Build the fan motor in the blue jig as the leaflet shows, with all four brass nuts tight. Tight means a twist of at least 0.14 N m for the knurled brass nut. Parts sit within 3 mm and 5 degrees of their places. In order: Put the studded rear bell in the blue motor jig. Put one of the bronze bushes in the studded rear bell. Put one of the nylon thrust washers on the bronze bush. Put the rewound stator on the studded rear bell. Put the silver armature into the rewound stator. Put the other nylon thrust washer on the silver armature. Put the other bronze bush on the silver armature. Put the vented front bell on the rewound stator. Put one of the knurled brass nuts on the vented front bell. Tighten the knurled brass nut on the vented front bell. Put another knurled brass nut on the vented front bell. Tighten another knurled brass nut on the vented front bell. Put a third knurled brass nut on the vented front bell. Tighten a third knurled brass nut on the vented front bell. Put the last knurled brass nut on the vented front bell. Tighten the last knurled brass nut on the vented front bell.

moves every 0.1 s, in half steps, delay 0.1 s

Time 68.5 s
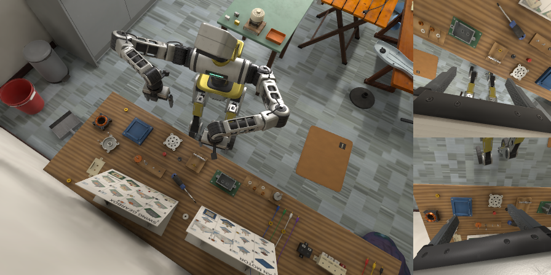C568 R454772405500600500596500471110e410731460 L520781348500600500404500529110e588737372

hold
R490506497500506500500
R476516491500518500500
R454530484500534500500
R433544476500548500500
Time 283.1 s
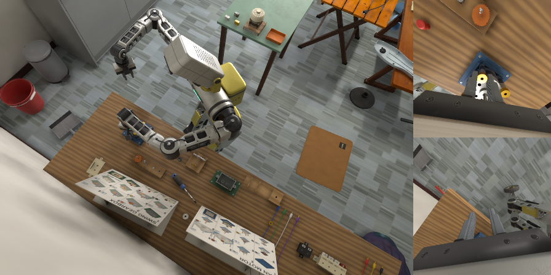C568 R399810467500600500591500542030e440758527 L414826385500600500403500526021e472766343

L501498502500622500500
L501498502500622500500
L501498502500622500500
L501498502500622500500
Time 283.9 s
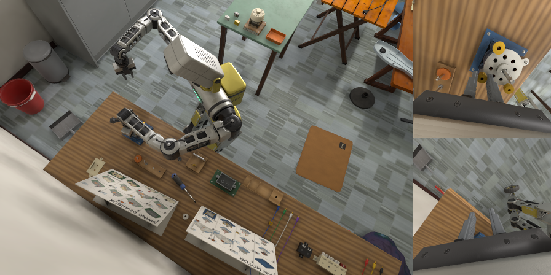C568 R399810467500600500591500542030e440758527 L414826385500600500541500591021e472766342

L500498500500504500500
hold
hold
L500498500500500500510
L501498502500500500507
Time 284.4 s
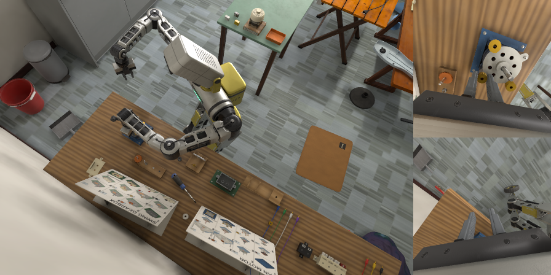C568 R399810467500600500591500542030e440758527 L414826385500600500545500589021e472766342

L500500500500492500500
L500502500500450500500
L499502498499406498500
L502500499499384498500
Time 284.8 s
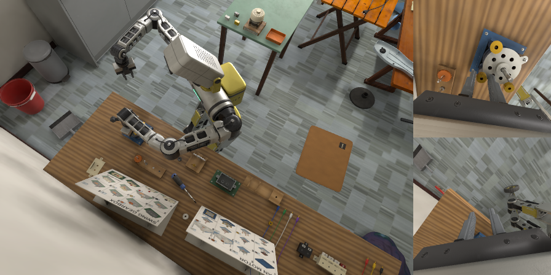C568 R399810467500600500591500542030e440758527 L414826385500600500522500598028e471766343

L502500499500378500500
L500500500501378502500
L499500498500378500500
L500500500500378500500
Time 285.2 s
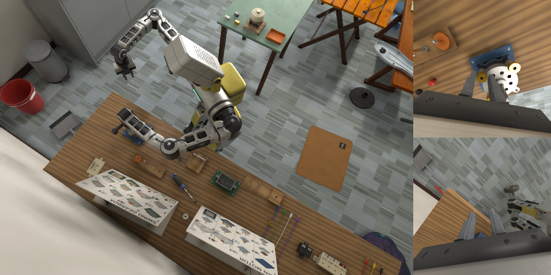C568 R399810467500600500591500542030e440758527 L414826385500600500448500585028e472766342

L500500500500378500500
L500500500500380500500
L500500500500380500500
L500500500500378500500
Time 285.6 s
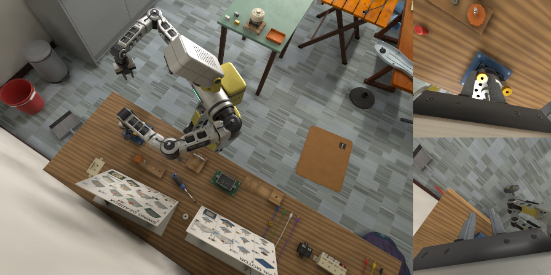C568 R399810467500600500591500542030e440758527 L414826385500600500401500513028e472766343

L500500500500378500500
L500500500500378500500
L500500500500380500500
L500500500500380500500
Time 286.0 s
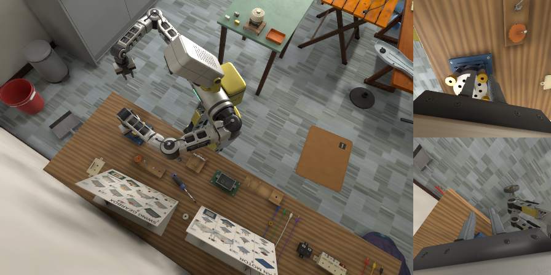C568 R399810467500600500591500542030e440758527 L414826385500600500436500423028e472766343

L500500500500378500500
L500500500500378500500
L500500500500378500500
L500500500500378500500
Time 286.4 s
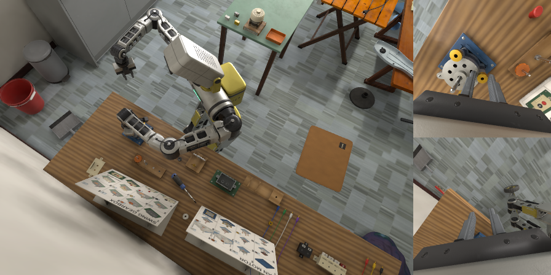C568 R399810467500600500591500542030e440758527 L414826385500600500509500400028e472766343

L500500500500378500500
L500500500500380500500
L500500500500380500500
L500500500500378500500
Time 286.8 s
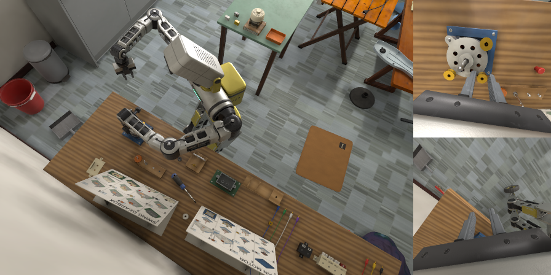C568 R399810467500600500591500542030e440758527 L414826385500600500583500445028e472766342

L500500500500386500472
L500500500500428500500
hold
L500500500499496498500
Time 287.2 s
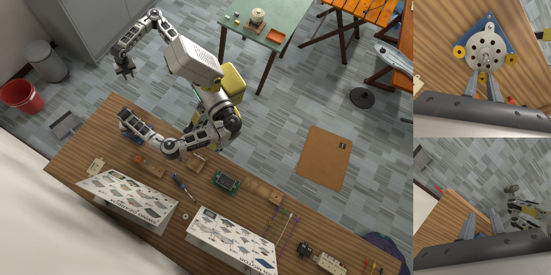C568 R399810467500600500591500542030e440758527 L414826385500600500599500516021e472765342

L500500500499508498500
L500500500500550500500
L500500500500594500500
L500500500500616500500
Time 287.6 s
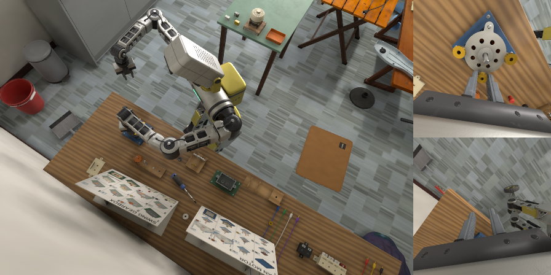C568 R399810467500600500591500542030e440758527 L414826385500600500600500503021e472765343

L500500500500622500500
L500500500500622500500
L500500500500622500500
L500500500500622500500
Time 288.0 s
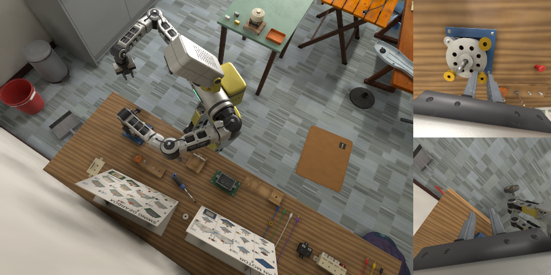C568 R399810467500600500591500542030e440758527 L414826385500600500558500419021e472766343

L498500501500622500500
L498500501500620500500
L498500501500620500500
L498500501500622500500
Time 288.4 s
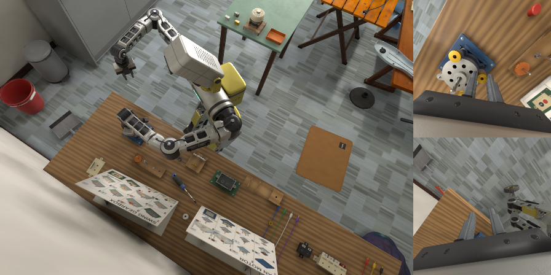C568 R399810467500600500591500542030e440758527 L414826385500600500484500401021e472766343

L499500503500622500500
L499500503500622500500
L499500503500622500500
L499500503500622500500
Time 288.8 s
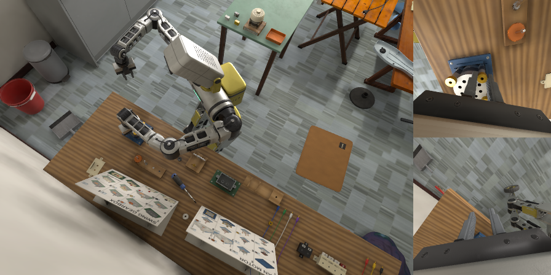C568 R399810467500600500591500542030e440758527 L414826385500600500408500460021e472766343

L501500502500622500500
L500500500500624500500
L499500498500622500500
L499500498500622500500
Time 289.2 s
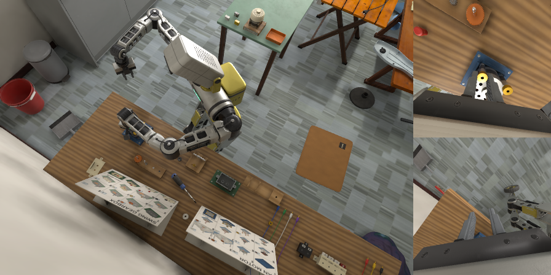C568 R399810467500600500591500542030e440758527 L414826385500600500412500547022e472766343

L500500500500622500500
L500500500500624500500
L500500500500624500500
L498500501500622500500
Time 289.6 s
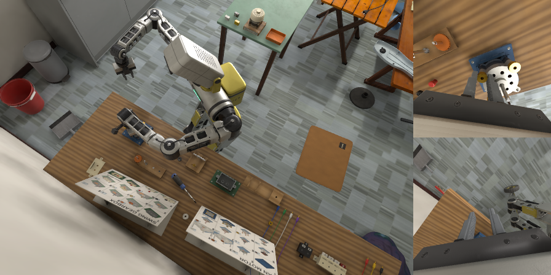C568 R399810467500600500591500542030e440758527 L414826385500600500470500595022e472767342

L501500502500614500500
L501500502500574500500
hold
hold
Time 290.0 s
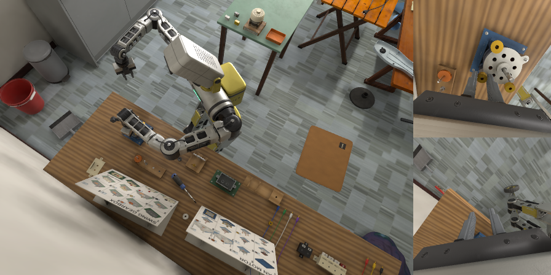C568 R399810467500600500591500542030e440758527 L414826385500600500543500590022e472767342

hold
L500500500500502500510
L500500500500502500509
hold
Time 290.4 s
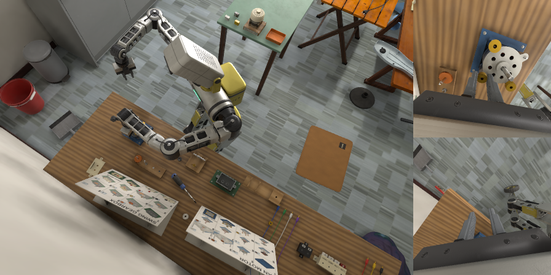C568 R399810467500600500591500542030e440758527 L414826385500600500545500589030e472767342

L500500500
L502488499
L504464499500498500500
L521454487500490500500
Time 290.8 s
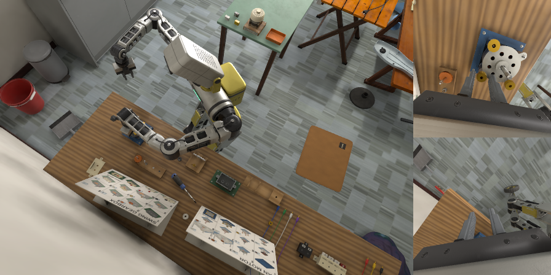C568 R399810467500600500591500542030e440758527 L414825385500600500545500589030e472766342

L548460469500476500500
L570476453499468498500
L579490448499464498500
L581498447500462500500
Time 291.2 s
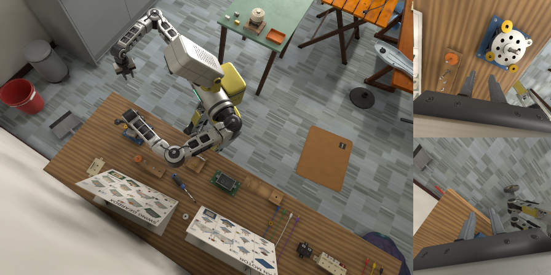C568 R399810467500600500591500542030e440758527 L425817378500600500529500596030e477762332

L583500446500460500500
L583502446501460497500
L583502446501462497500
L583502446499462498500
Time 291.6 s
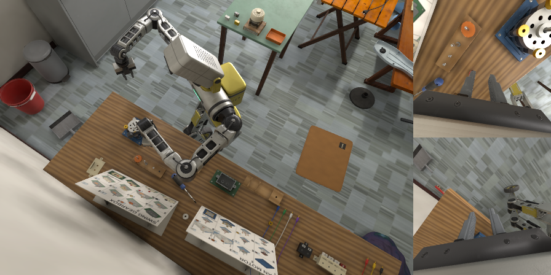C568 R399810467500600500591500542030e440758527 L442817367500600500501500600030e490761316

L583500446500462500500e581492447
L583502446500462500500
L584502448499462498500
L583500446501460497500
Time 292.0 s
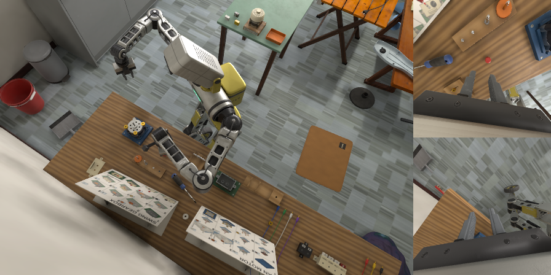C568 R399810467500600500591500542030e440758527 L460817356499600500473500596030e508760304

L583500446501460497500
L583502446499462498500
L581502447499462498500
L581500447500462500500
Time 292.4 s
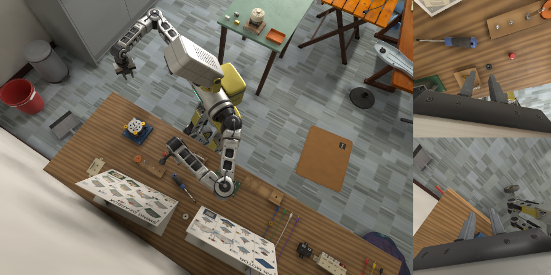C568 R399810467500600500591500542030e440758527 L478818344500600500447500585030e530762298

L582500449500462500500
L584500448499462498503
L583502446499464498500
L581502447499464498500
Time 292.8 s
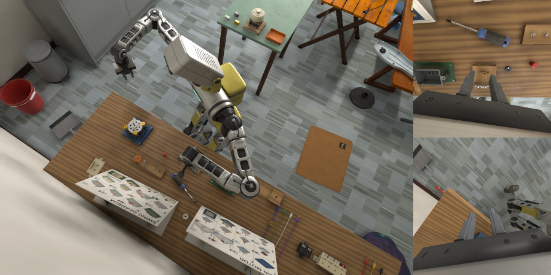C568 R399810467500600500591500542030e440758527 L498818332500600500423500564033e563764300

L581500447500462500500
L581500447500462500500
L584500448499462498500e600514571
L584500448499462498500e589518575
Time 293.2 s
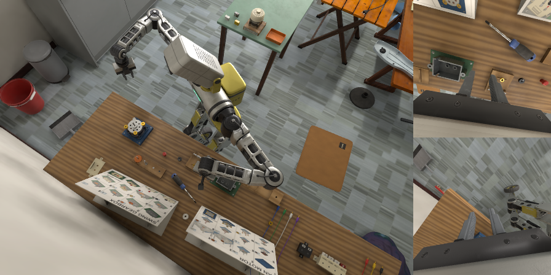C568 R399810467500600500591500542030e440758527 L513818322499600500410499543033e582766310

L581500447500462500500
L581502447499462498500
L581502447499462498500
L581500445500462500500e543508565
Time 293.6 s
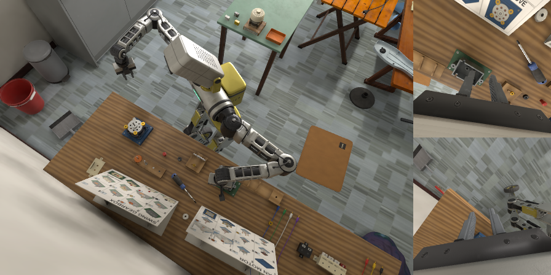C568 R399810467500600500591500542030e440758527 L533818309500600500401500512033e602769330

L583500446500462500500e535508560
L583500446499462498500e528504550
L581500447499462498500e521506542
L581500447499462498500
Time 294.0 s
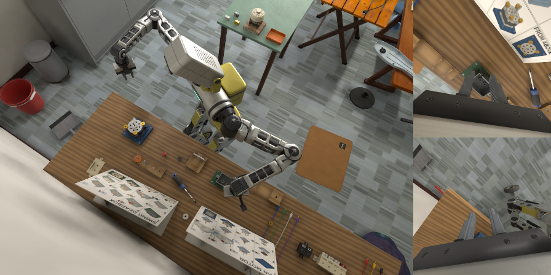C568 R399810467500600500591500542030e440758527 L549818299500600500401500487033e607770339

L581502447499462498500
L581502447497462499500e509498520
L581500447498462501500e504506511
L584500448500462500500e501502504
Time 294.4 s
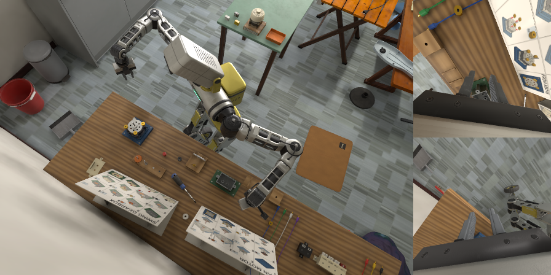C568 R399811467500600500591500542030e440758527 L566818288500600500408500460033e610770345

L583500446500462500500e499496496
L581508447499462498500e497496492
L581518447499462498500e493504486
Re501502502 L576538451499466498500
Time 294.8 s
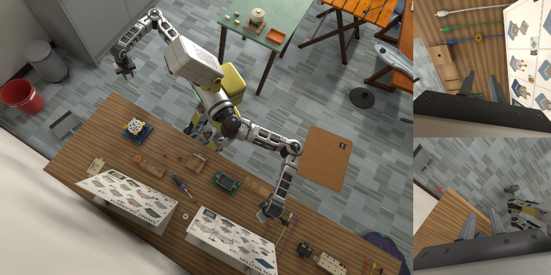C568 R399810467500600500591500542030e440758527 L584819277500600500423500436033e610770344

L567560454499470498500
L552566465497476499500
L532554476497484499500
L517538488499492498500
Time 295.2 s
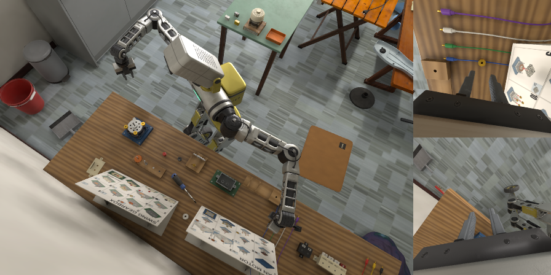C568 R399810467500600500591500542030e440758527 L597831269500600500438500421033e608773340

hold
L501504497498500501500
L500500500
hold
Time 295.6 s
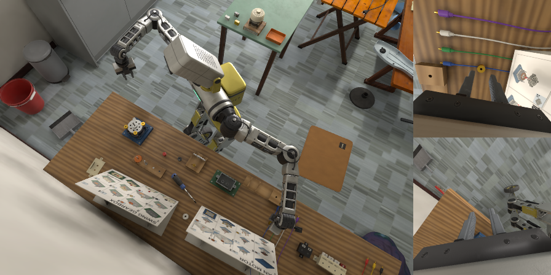C568 R399810467500600500591500542030e440758527 L599834267500600500440500420033e607774339

hold
hold
L497500499
L497502499
hold
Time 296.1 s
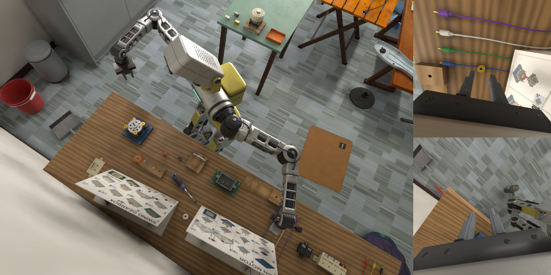C568 R399810467500600500591500542030e440758527 L598834267500600500440500420033e607774339

hold
hold
L503520503
L504540505
L503548503
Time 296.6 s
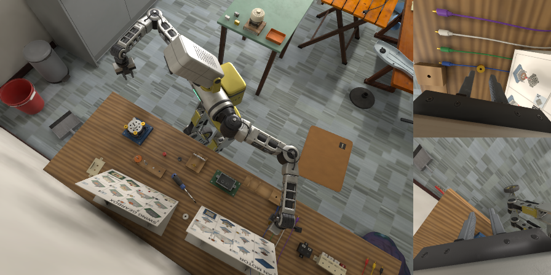C568 R399810467500600500591500542030e440758527 L599836267500600500440500420033e607775339

L500544500
L500536500
L500526500
L500514500
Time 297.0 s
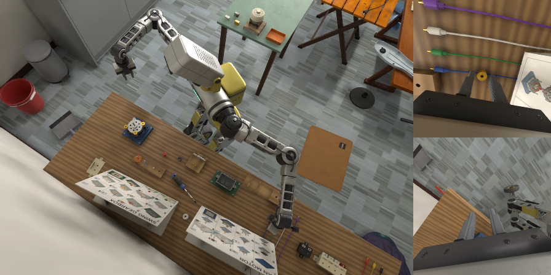C568 R399810467500600500591500542030e440758527 L599845268500600500440500420033e606777338

L500504500
Le500506500
L500498500500500500467
L500500500
